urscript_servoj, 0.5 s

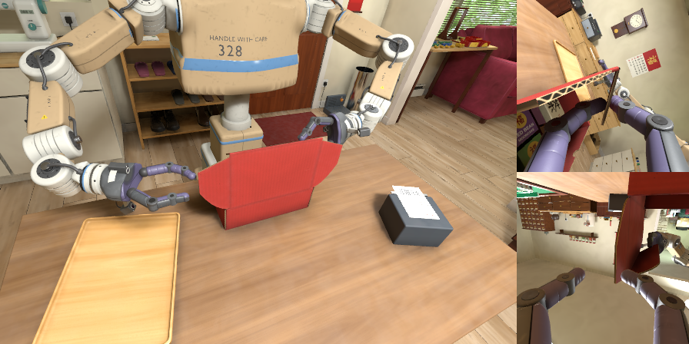R joints 53 58 -72 66 1 61 -24, 519 -294 995, 41 91 0, -91 41 0, 42, tips 0 -29 146, 0 30 147. L joints 81 32 -118 87 29 23 -119, 476 -2 1014, 20 -98 -4, -34 -11 94, 1, tips 0 15 147, 0 -3 144. Torso joints 493. Base. Camera 908 -340 1353, -68 36 -64, 39 92 9
servoj([0.9205, 1.0075, -1.2603, 1.1512, 0.0245, 1.0620, -0.4161]) # right
rq_move(169) # right
set_thumb([0.000, -0.029, 0.146]) # right
set_index([0.000, 0.030, 0.147]) # right
servoj([1.4136, 0.5566, -2.0653, 1.5158, 0.5000, 0.3945, -2.0821]) # left
rq_move(253) # left
set_thumb([0.000, 0.015, 0.147]) # left
set_index([0.000, -0.003, 0.144]) # left
set_torso([0.493])
set_base([0.000, 0.000, 0.0000])

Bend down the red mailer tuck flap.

servoj([0.9197, 1.0098, -1.2598, 1.1556, 0.0250, 1.0598, -0.4162]) # right
rq_move(237) # right
set_thumb([0.000, -0.013, 0.143]) # right
set_index([0.000, 0.008, 0.142]) # right
servoj([1.3760, 0.7443, -1.9969, 1.5875, 0.4456, 0.5081, -1.7416]) # left
rq_move(196) # left
set_thumb([0.000, 0.026, 0.145]) # left
set_index([0.000, -0.019, 0.146]) # left
set_base([0.000, 0.000, -0.0002])
